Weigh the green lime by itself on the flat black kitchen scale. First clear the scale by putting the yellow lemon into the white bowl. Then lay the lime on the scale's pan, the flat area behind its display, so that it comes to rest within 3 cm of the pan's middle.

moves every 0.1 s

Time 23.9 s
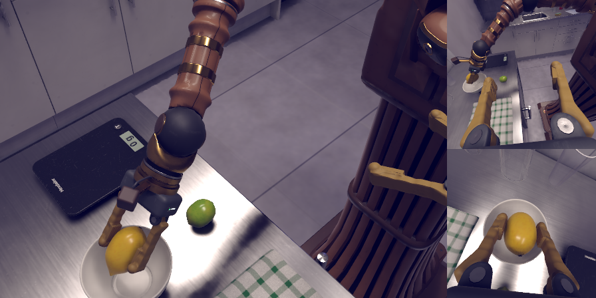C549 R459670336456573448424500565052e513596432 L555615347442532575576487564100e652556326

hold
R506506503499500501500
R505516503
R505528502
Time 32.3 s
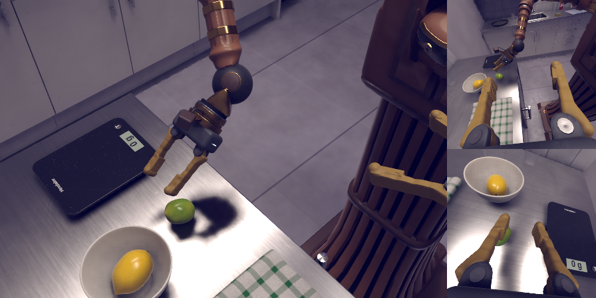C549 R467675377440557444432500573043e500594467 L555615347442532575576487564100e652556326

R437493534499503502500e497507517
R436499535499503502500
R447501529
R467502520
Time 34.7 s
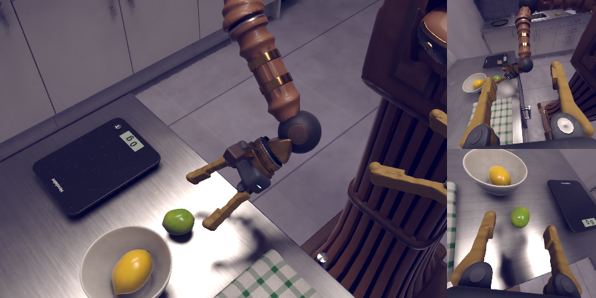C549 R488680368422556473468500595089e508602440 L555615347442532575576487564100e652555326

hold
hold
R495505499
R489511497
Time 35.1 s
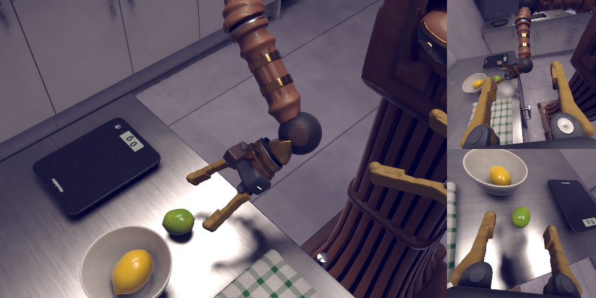C549 R487681368422556474468500595089e508602439 L555615347442532575576487564100e652555326

R481518494
R477522493
R477521494
R481519495
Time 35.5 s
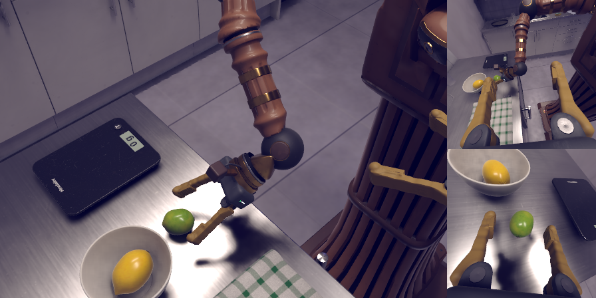C549 R480688365422556474468500595089e508607438 L555615347442532575576487564100e652555326

R485515497
R489512498
R493507499
hold
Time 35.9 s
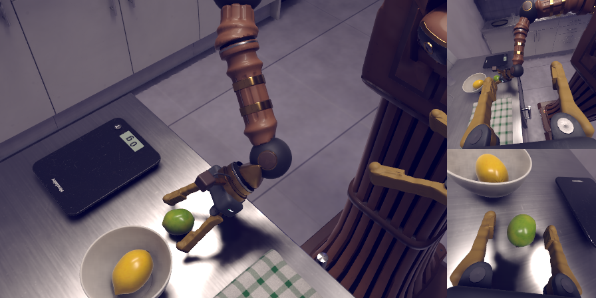C549 R476692364422556474468500595089e509611437 L555615347442532575576487564100e652555326

hold
R502499501500500499460
R502499502500500499460
R501499502500500500460
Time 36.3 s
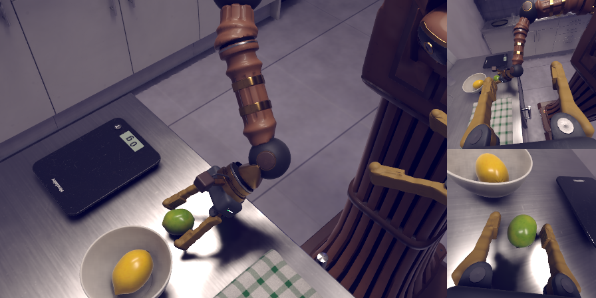C549 R476692363422557473468500595065e509611437 L555615347442532575576487564100e652555326

R501499502501500500467
hold
hold
R502499502500500500500
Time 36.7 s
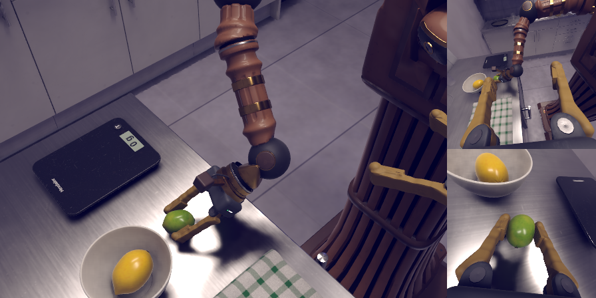C549 R475692364422557474468500595042e509611437 L555615347442532575576487564100e652555326

hold
hold
hold
R499491503
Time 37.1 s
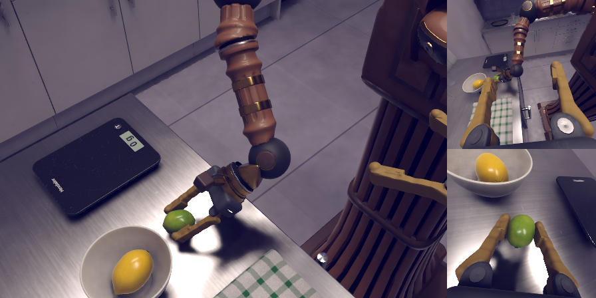C549 R476692364422557474468500595042e509611437 L555615347442532575576487564100e652555326

R496481505
R489467510
R481459516
R470459524500500501500e490477522
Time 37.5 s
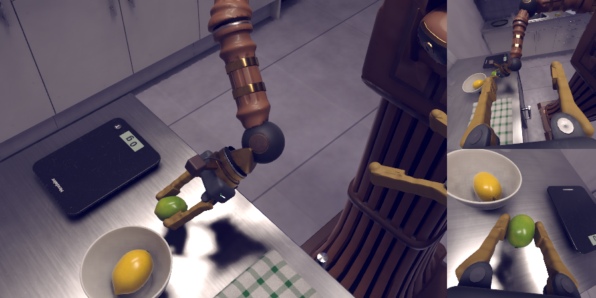C549 R471682366422557473468500595042e506605441 L555615347442532575576487564100e652555326

R460464530e490479526
R452474536
R448483538
R446492541500501501500
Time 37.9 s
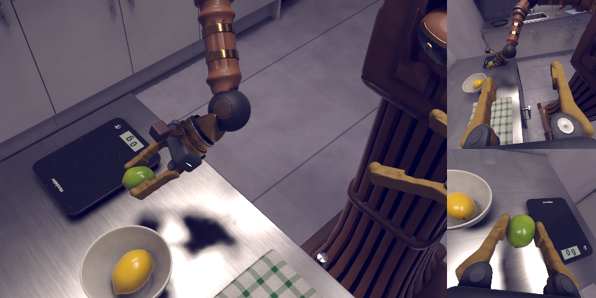C549 R456674377422556473468500595042e502597454 L555615347442532575576487564100e652555326

R446498541
R446503542499500502500
R448505540
R454508537500500501500
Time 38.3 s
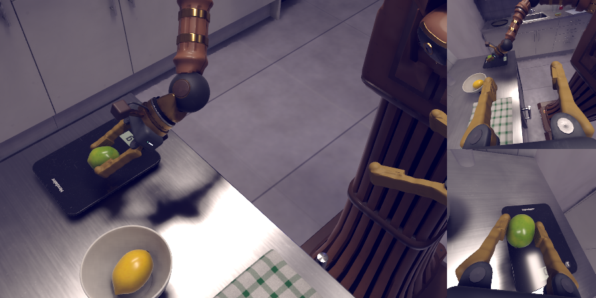C549 R438675389421555473468500595042e500598465 L555615347442532575576487564100e652555326

R461509532
R471509525
R479508519
R489505513
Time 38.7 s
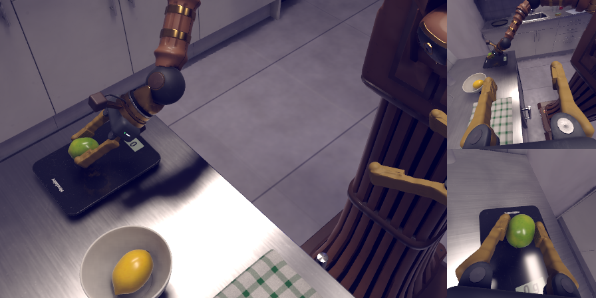C549 R428678396421555473468500595042e499601470 L555615347442532575576487564100e652555326

hold
hold
hold
hold
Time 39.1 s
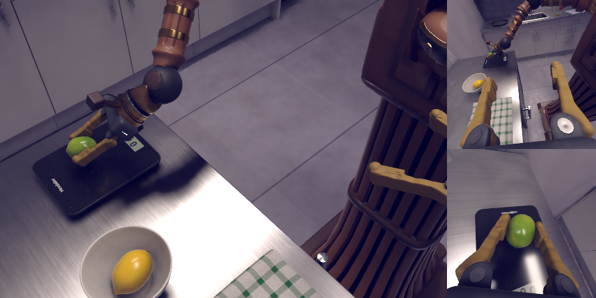C549 R427679397421555473468500595042e499602470 L555615347442532575576487564100e652555326

R502506502
R502513502
R502518502500500501500
R502518503
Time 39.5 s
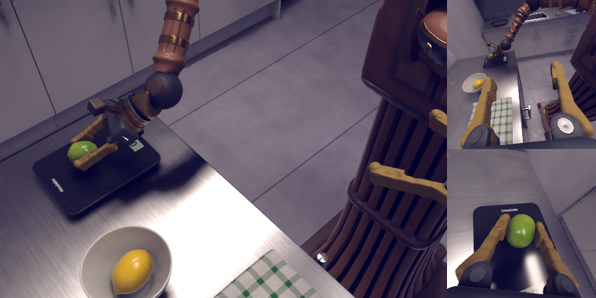C549 R427683397421554473468500595042e499604469 L555615347442532575576487564100e652555326

R502517503
R503514503
R503509502
hold
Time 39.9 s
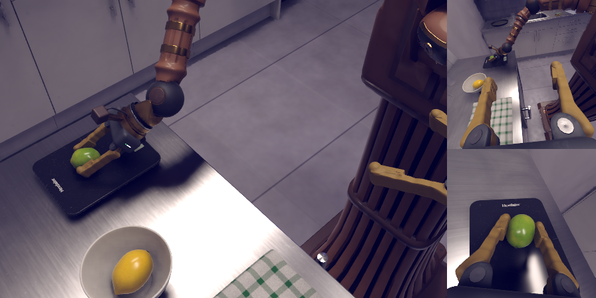C549 R427687397420554473468500595042e499608468 L555615347442532575576487564100e652555326

R502501503
hold
hold
R502500503500500499528
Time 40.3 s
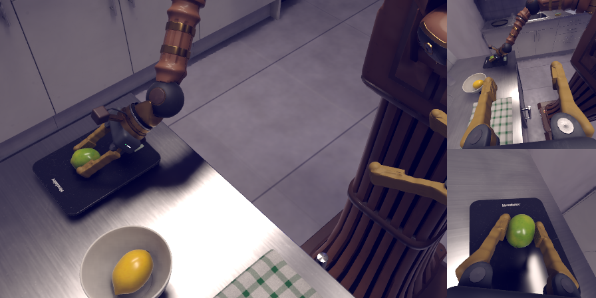C549 R427687397420554473468500595043e499608468 L555615347442532575576487564100e652555326

hold
hold
hold
hold
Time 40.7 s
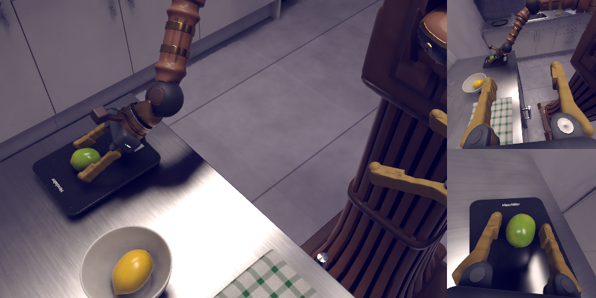C549 R427687397421554473468501595070e499608468 L555615347442532575576487564100e652555326

hold
R505496504
R509490505
R517481508501500501509
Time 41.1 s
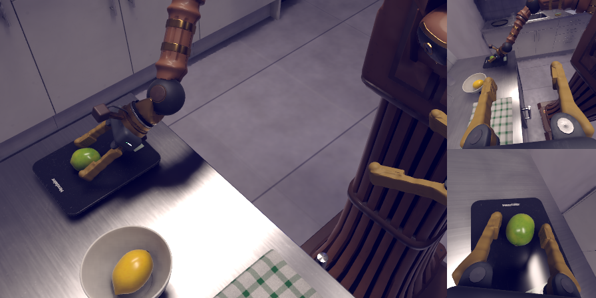C549 R428686397421554473468501595070e499607469 L555615347442532575576487564100e652555326

R524471510
R531462512500500500527
R537455514500500500500
R538454514500500500510
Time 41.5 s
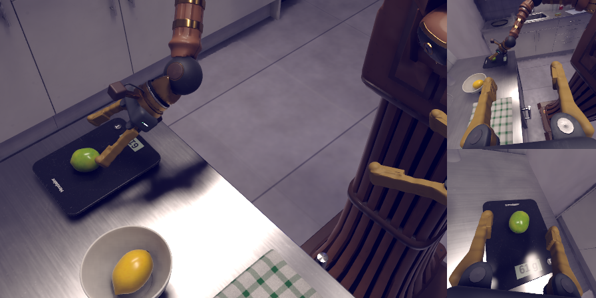C549 R438674401421554472468501595099e499599477 L555615347442532575576487564100e652555326

R536457513
R530464512
R523473510 L501500501
R515481507
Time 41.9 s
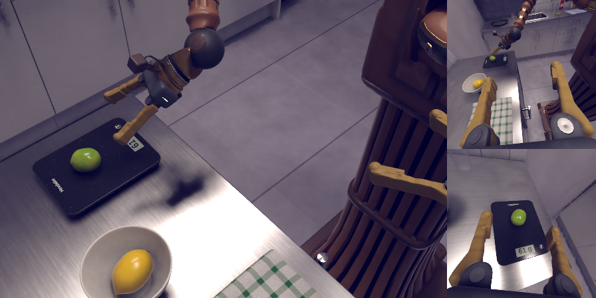C549 R447663404420554472467500595099e500592485 L555616347442532575576487564100e652555326

R509490505
hold
R502498502
hold
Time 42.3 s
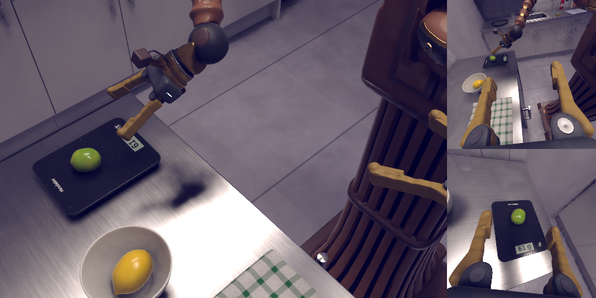C549 R448661404420554473468500595099e500591487 L555616347442532575576487564100e652555326

hold
hold
hold
hold
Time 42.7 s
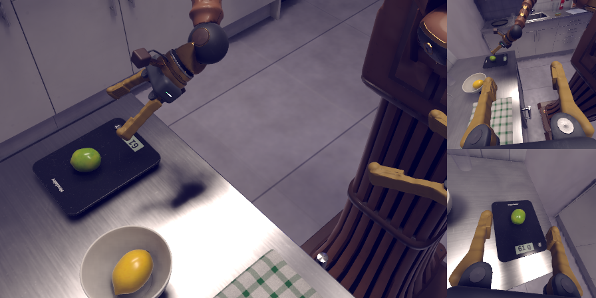C549 R448661404420554473468500595099e500591486 L555616347442532575576487564100e652555326

hold
hold
hold
hold
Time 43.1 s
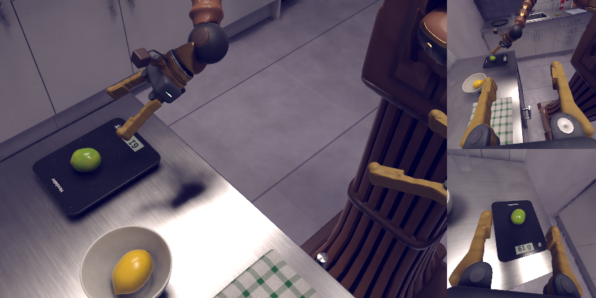C549 R448661404420554473468500595099e500590486 L555616347442532575576487564100e652555326

hold
hold
hold
hold
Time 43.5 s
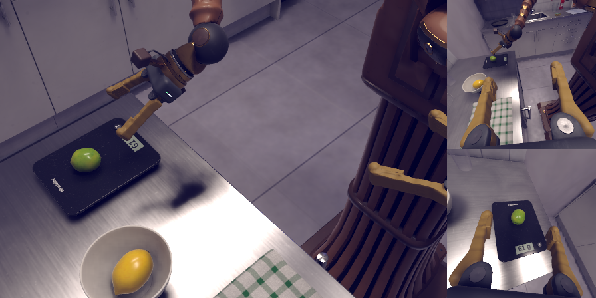C549 R448661404420554473468500595099e500591486 L555616347442532575576487564100e652555326

done
